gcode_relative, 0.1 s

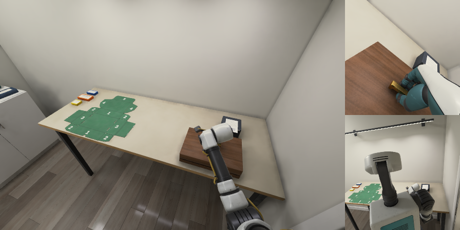R 512 -357 84, -1 3 -100, 87 -50 -2, 0, tips 15 37 124, 21 54 125, 5 50 124, -13 53 121, -27 56 109. Base. Camera 76 -26 706, 75 -19 -63, -25 -97 0

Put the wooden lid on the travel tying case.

G91 G1 X0.0 Y0.0 Z0.0 A0.0 B0.0 C0.0 S0.5
